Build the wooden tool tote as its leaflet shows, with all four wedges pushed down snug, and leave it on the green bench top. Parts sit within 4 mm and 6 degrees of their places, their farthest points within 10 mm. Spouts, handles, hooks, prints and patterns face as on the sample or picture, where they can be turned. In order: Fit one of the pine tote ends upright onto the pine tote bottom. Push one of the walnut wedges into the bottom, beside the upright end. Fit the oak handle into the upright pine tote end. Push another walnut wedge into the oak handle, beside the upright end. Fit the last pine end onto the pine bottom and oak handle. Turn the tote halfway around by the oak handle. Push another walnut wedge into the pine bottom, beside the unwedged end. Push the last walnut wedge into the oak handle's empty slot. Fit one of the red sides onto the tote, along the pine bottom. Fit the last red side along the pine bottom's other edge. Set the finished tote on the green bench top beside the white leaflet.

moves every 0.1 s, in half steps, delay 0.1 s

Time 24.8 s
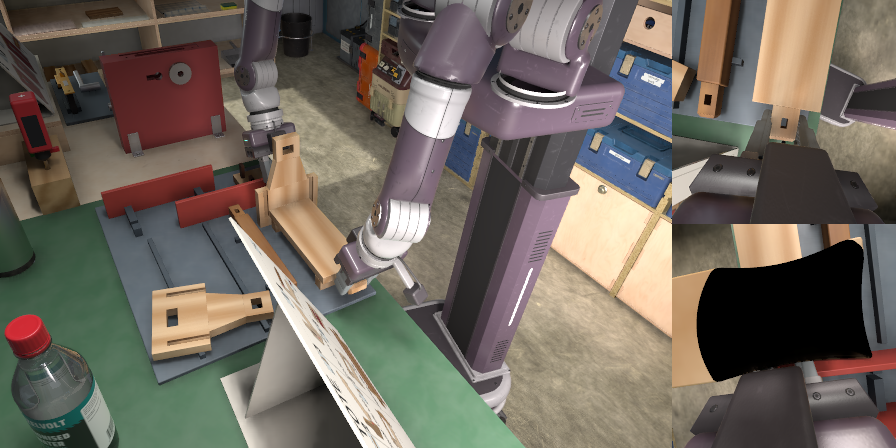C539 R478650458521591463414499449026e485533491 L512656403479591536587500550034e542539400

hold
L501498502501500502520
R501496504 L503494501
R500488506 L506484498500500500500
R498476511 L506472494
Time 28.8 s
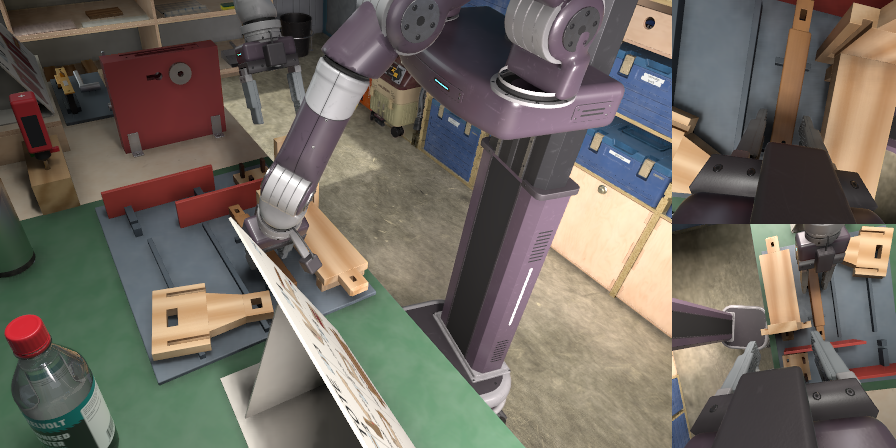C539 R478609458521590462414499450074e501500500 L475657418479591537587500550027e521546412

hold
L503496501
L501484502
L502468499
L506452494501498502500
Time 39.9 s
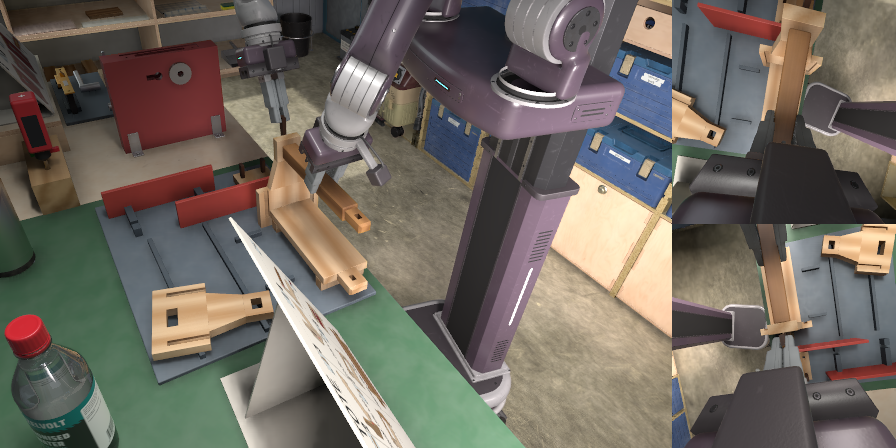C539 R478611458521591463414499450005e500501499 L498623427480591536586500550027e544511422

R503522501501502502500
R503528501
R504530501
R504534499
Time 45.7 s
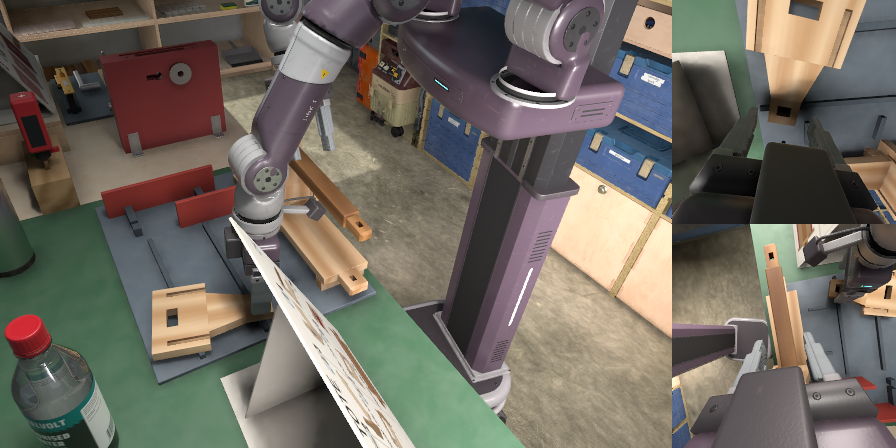C539 R494611432521590463413499450053e509503484 L474649389494600498475500597072e516536409

hold
hold
hold
L503508501500500500497
L503520501500500500496
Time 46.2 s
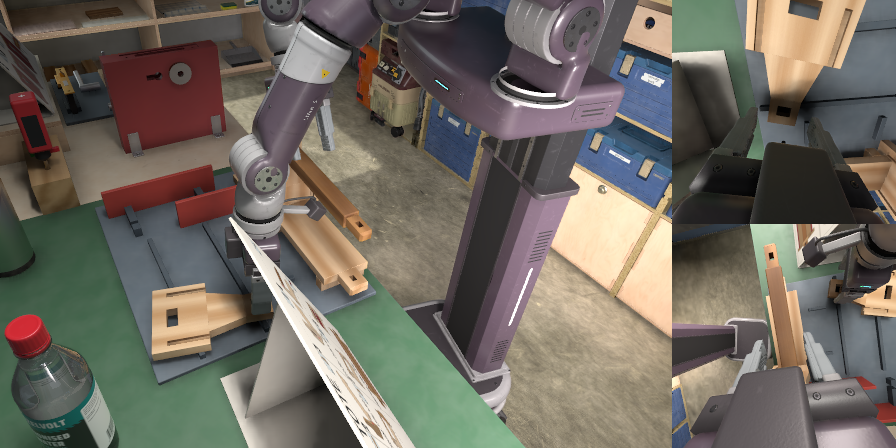C539 R494611432521590463413499450053e509503484 L474650389494600498475500597069e516536408

L501528502
L498534501500500500497
L500530500
L501522502499500503497
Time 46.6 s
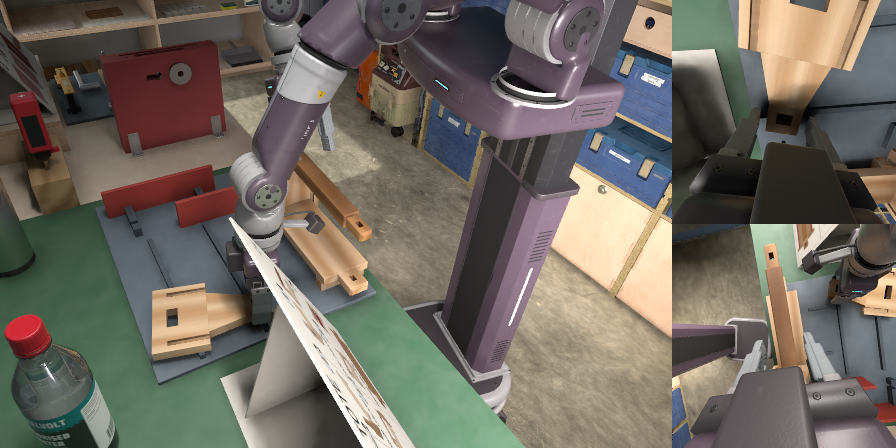C539 R494611432521590463413499450053e509503484 L474657389494600499475500597065e514543408

L501512504
L503502503500500500497
hold
L500498500500500500497
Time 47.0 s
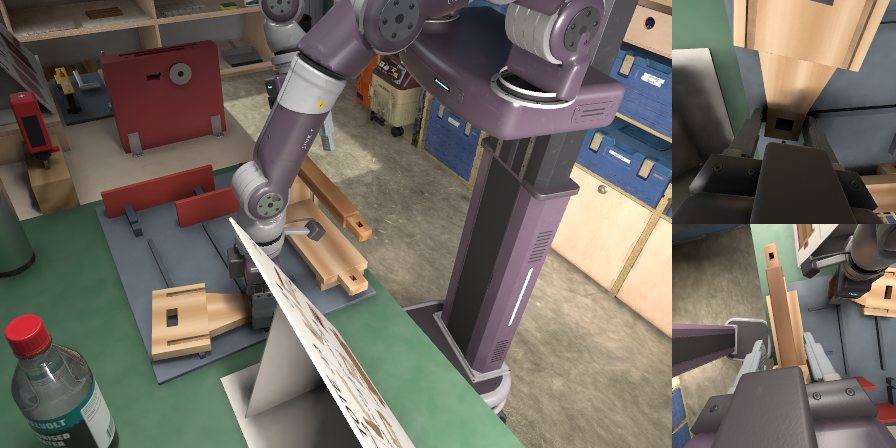C539 R494611432521590463413499450053e509503484 L474659389494600499475500597059e514544408

hold
L501498502500500500497
hold
L501498504498500501497
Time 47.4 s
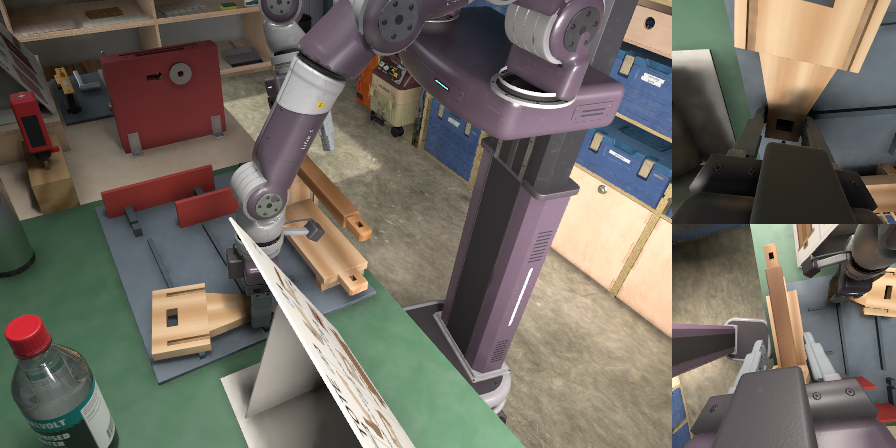C539 R494611432521590463413499450053e509503484 L474659389494600499475500597050e514544408

hold
L501498502500502500497
hold
L503496501500500500497
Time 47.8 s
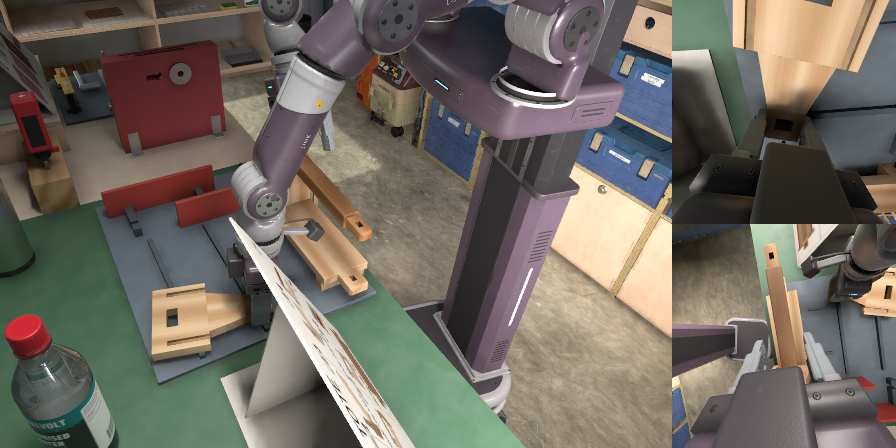C539 R494611432521590463413499450053e509503484 L474659389494600498476500597047e514544408

hold
L501496502
L498486501499500504496
L494470500498500507509
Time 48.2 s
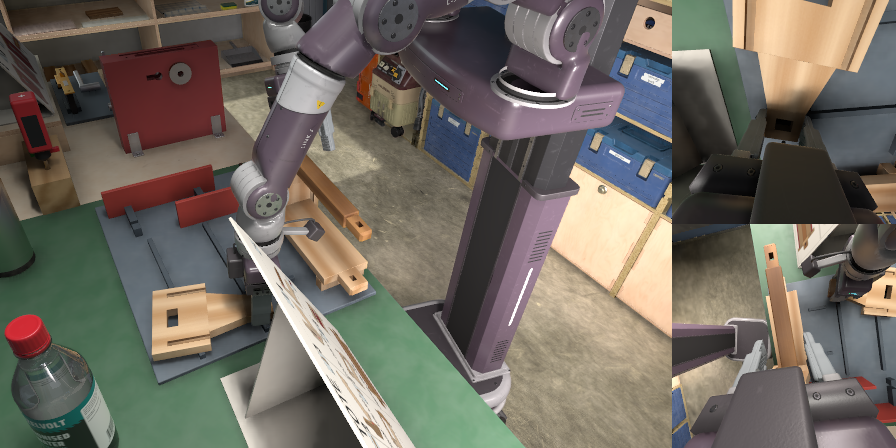C539 R494611432521590463413499450053e509503484 L474658389493600498476500597047e514543408

L489452500497500514500
L484438497494500519500
L480438497495500521500
L476444498496500523500
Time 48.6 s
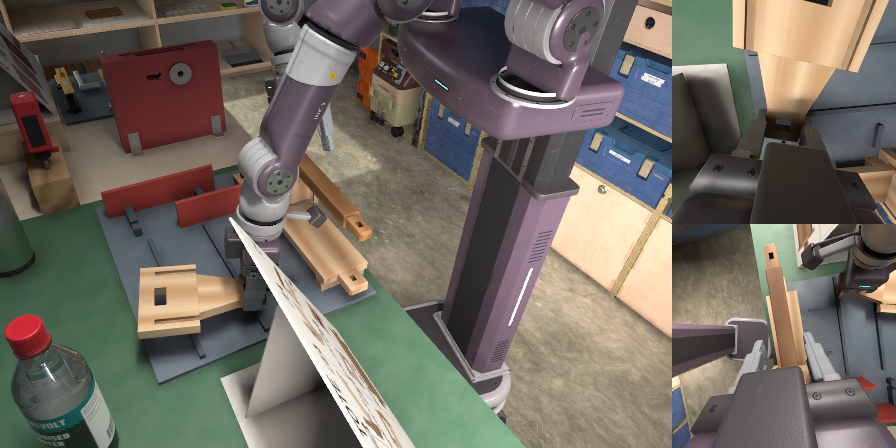C539 R494611432521590463413499450053e509503484 L470646388480598495476500597047e518533409

L475450496494500524500
L476456494494500524500
L475462494494500525500
L475466496494500525500
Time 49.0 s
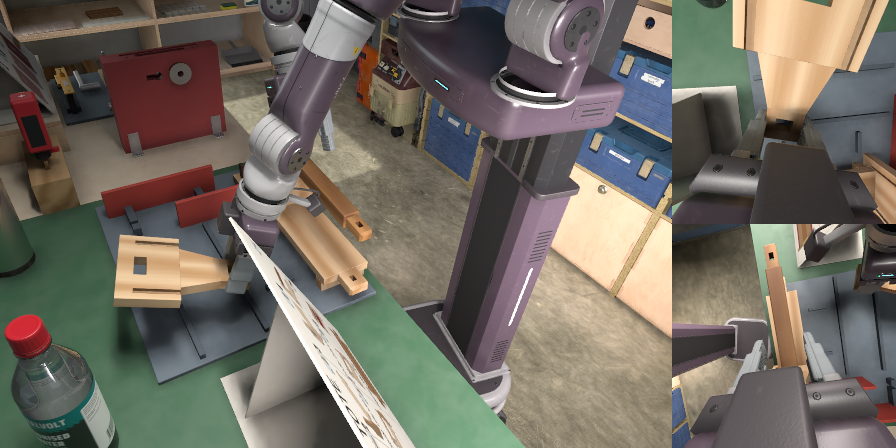C539 R494611432521590463413500450053e509503484 L464636386460591490476500597047e524528411

L477468496494500524500
L480472497493500522500
L482478498496500518500
L489484500498500513500
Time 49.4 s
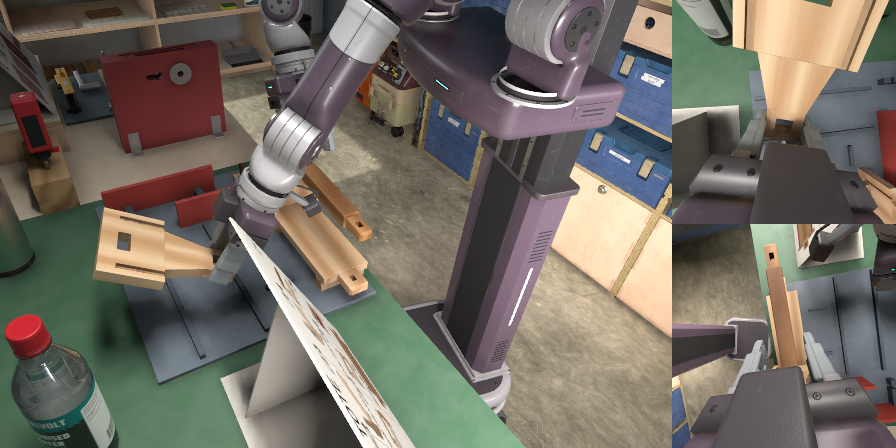C539 R494611432521590463413499450053e509503484 L459632385449585487475500597047e533533415

L496490501
L499496503499500503500
hold
hold
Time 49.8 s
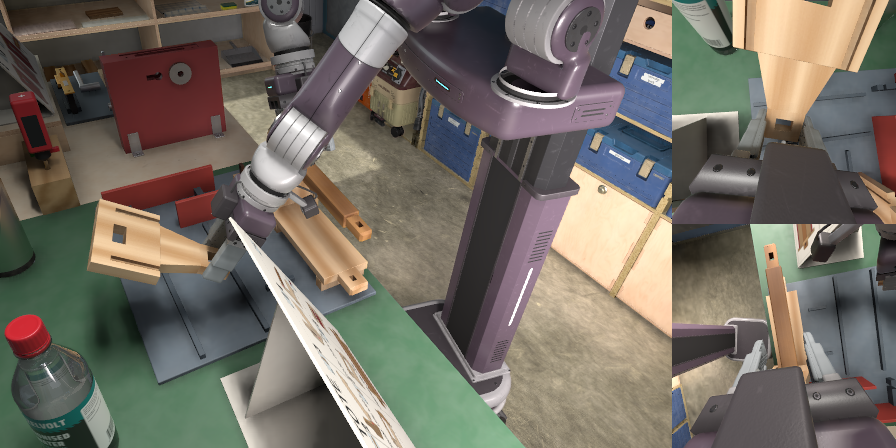C539 R494611432521590463413499450053e509503484 L459631385446583486475500597047e535535416

hold
hold
L501496504
hold
L501496504
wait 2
L506504504501500497500
L512512504502500493500
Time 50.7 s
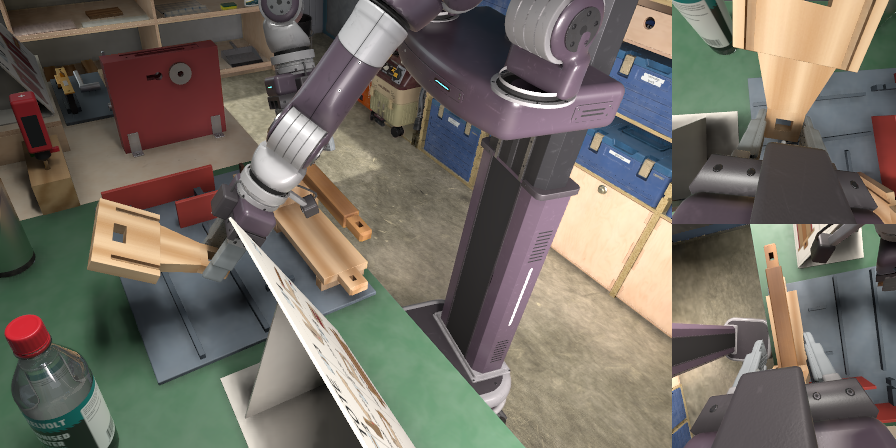C539 R494611432521590463413499450053e509503484 L459631386447584487476500597047e534534416

L517522505503500486500
L522532507505500479500
L525538510504500477500
L527542509506500475500
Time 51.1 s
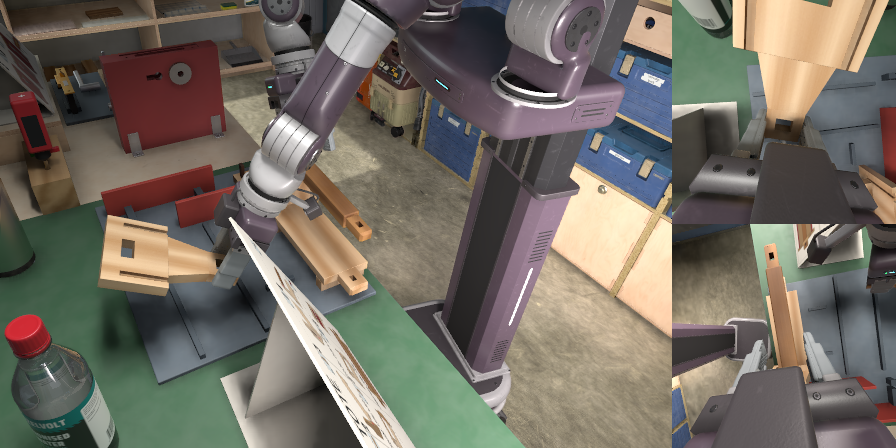C539 R494611432521590463413499450053e509503484 L463637386458590490476500597047e525531412

L529540509506500475500
L529540509506500475500
L527538509506500475500
L526538508506500476500
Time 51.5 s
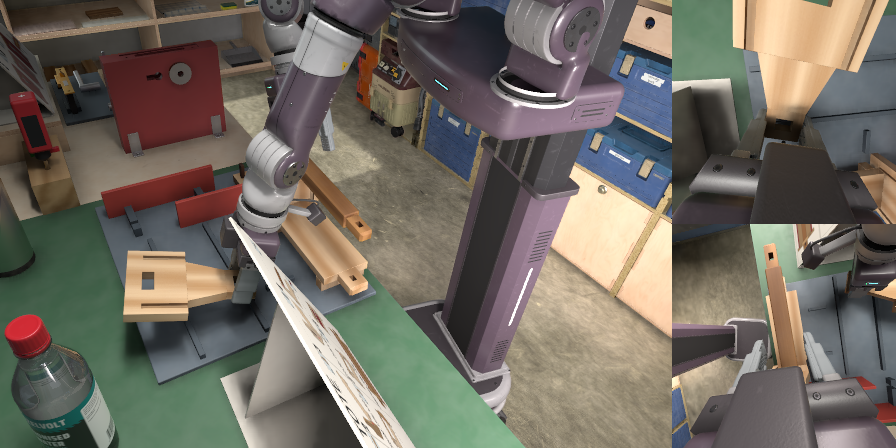C539 R494611432521590463413499450053e509503484 L469648388478597495476500597047e515533408

L525536506505500479500
L521532505503500484500
L511526507501500491500
L506520504
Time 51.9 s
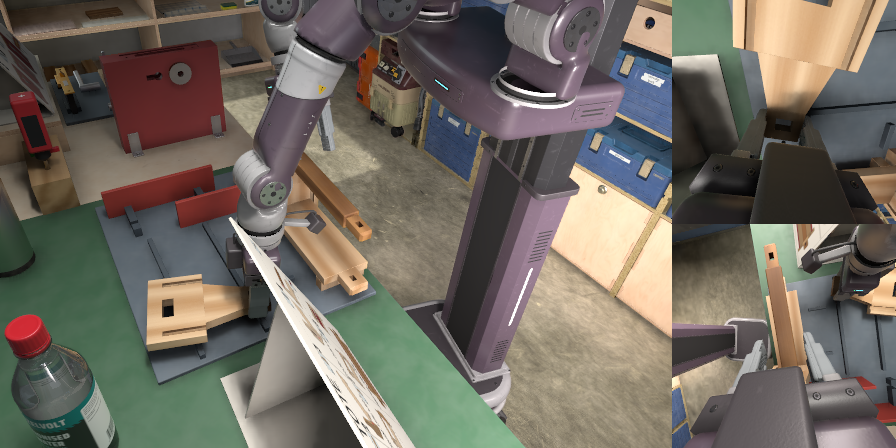C539 R494611432521590463413499450053e509503484 L474656389493600499475500597047e513541407

L501510502
hold
hold
L501496502500500500500
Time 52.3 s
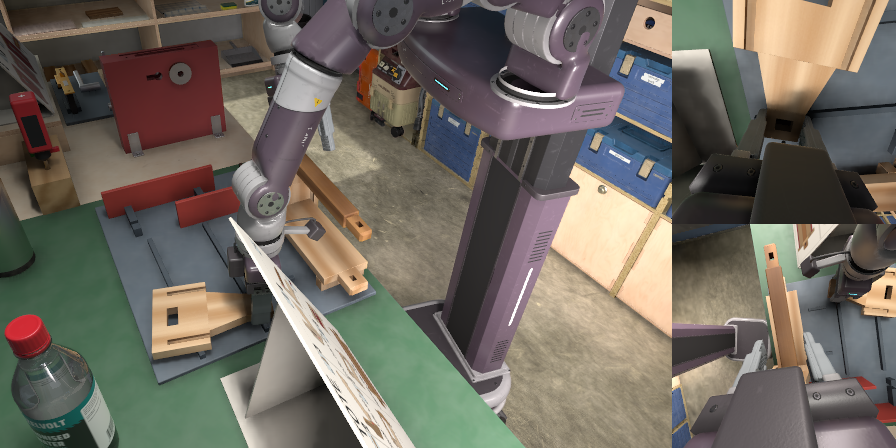C539 R494611432521590463413499450053e509503484 L474658389493600499476500597047e512542407

hold
L501496502
L501496504498500501509
L501496504500500500509
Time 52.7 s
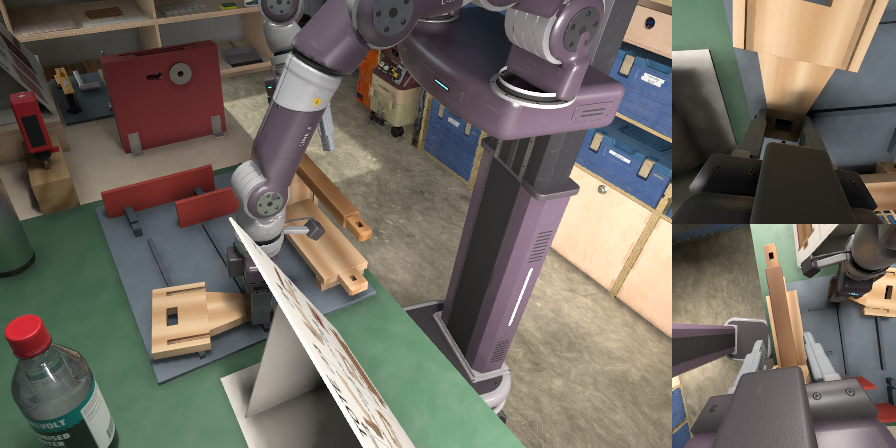C539 R494611432521590463413499450053e509503484 L474658390494600498476500597047e512542407

L501494502501500502509
L498484501499500504509
L496472499498500507509
L491454499496500512509
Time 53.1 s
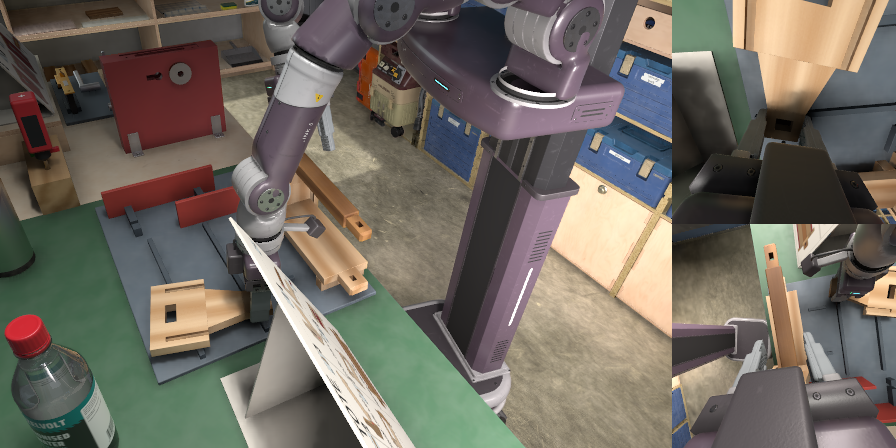C539 R494611432521590463413499450053e509503484 L473655389491600498476499597047e513539407

L485440499494500519509
L480438497496500523509
L477442496496500523509
L477450496494500524509
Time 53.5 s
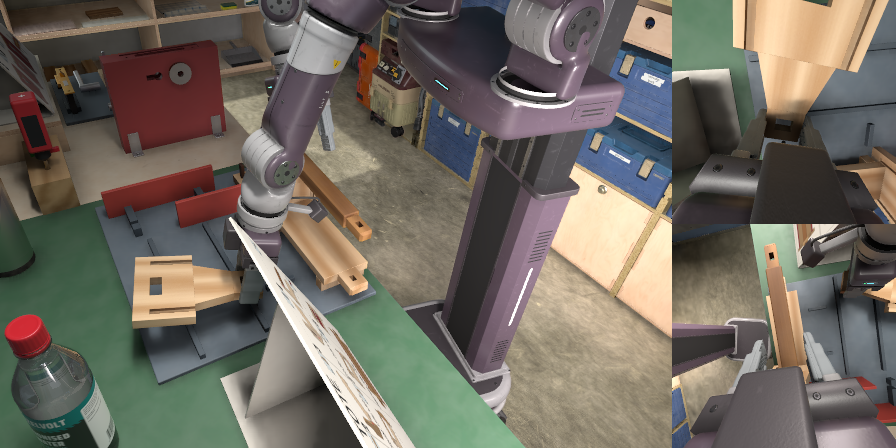C539 R494611432521590463413499450053e509503484 L468641388473596494476500597047e517528408

L475458496494500525509
L475462494494500525509
L477464496494500524509
L477468496494500524509
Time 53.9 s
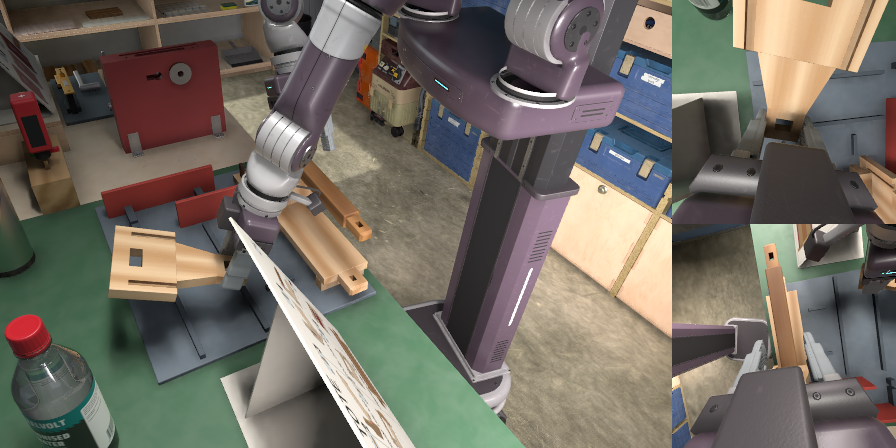C539 R494611432521590463413500450053e509503484 L463635387458590490476500597047e526528412

L478472497494500524509
L485478499496500518509
L489486500498500511509
L496492501498500507509
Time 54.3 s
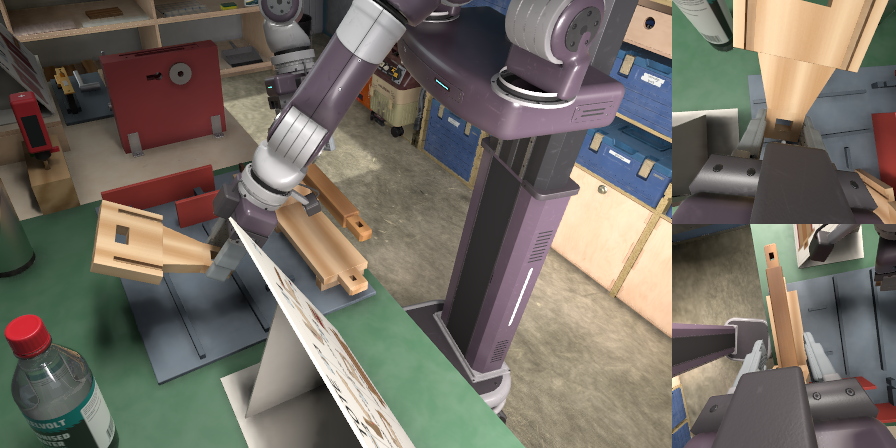C539 R494611432521590463413499450053e509503484 L459630385446583487476500597047e534533416

L499496503499500503509
L501498504500500500509
L503498503500500500509
L503498503500500500509
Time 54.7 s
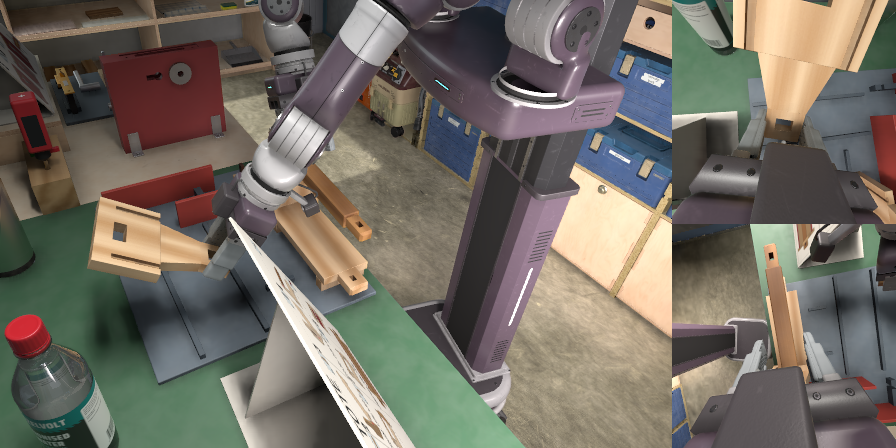C539 R494611432521590463413499450053e509503484 L459630386446583487476500597047e535533416

L501496502500500500509
L501496502500500500509
L503498503499500503509
L501498504499500503509
L501496502500500500509
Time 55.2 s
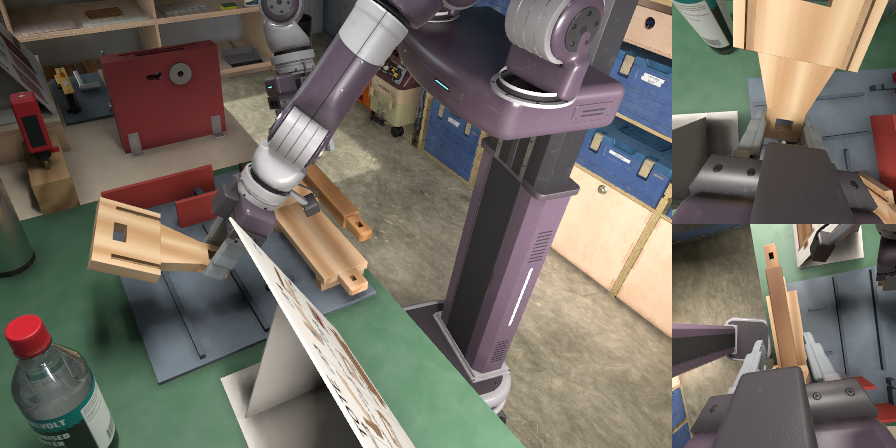C539 R494611432521590463413499450053e509503484 L459630386445583487476500597047e535534416

L501496502500500500509
L501498502500500500509
L501498504500500500509
L503496503498500501509
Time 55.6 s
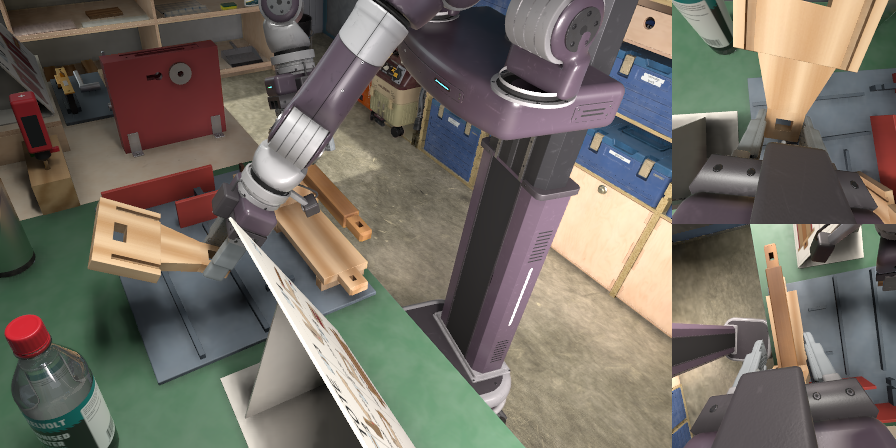C539 R494611432521590463413499450053e509503484 L459630385446583487475499597047e534533416

L503496501499500503509
L501496502501500502509
L501496502500500500509
L501498504500500500509
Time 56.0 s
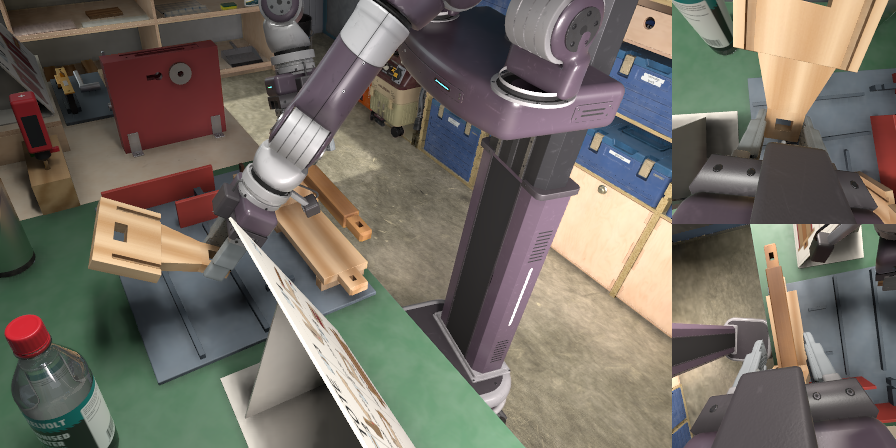C539 R494611432521590463413499450053e509503484 L459630385446583487475499597047e535533416

L501498504
L506502504501500497500
L510510505502500493500
L515524505503500486500
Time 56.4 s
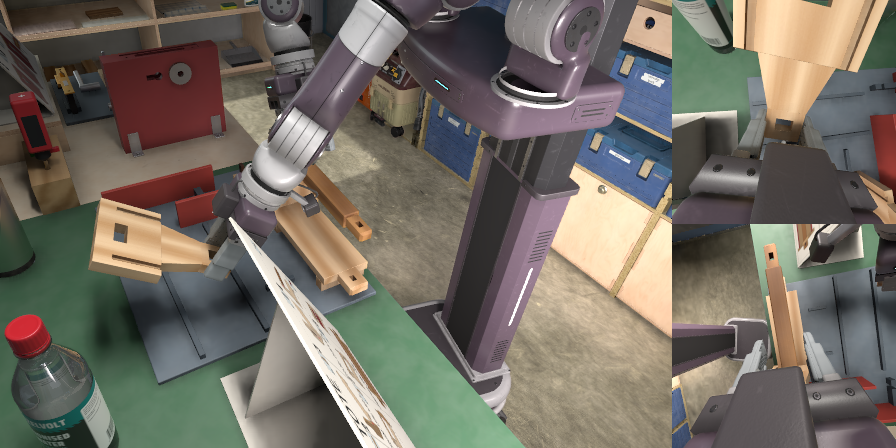C539 R494611432521590463413499450053e509503484 L460632386448585488475499597047e533533415

L517534507503502480500
L522540507504502475500
L524544508506502475500
L522544509506502475500
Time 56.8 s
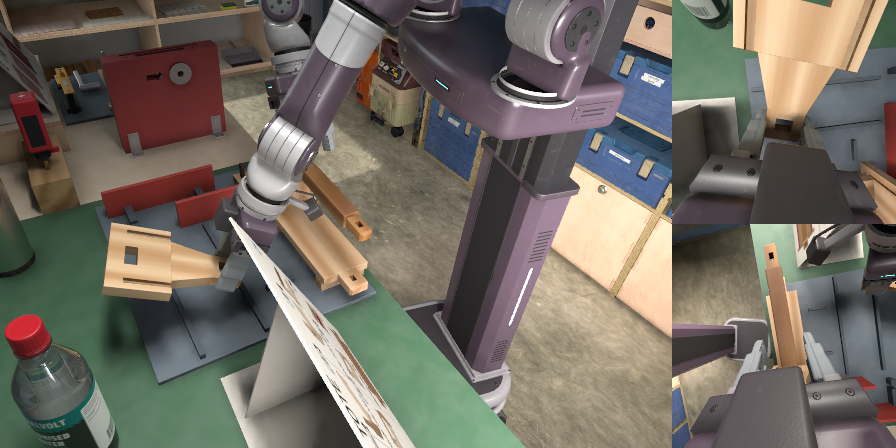C539 R494611432521590463413499450053e509503484 L464640387462592491477499597047e521530410

L522544509505502473500
L522542509506500475500
L524540506504500475500
L519534506503502480500
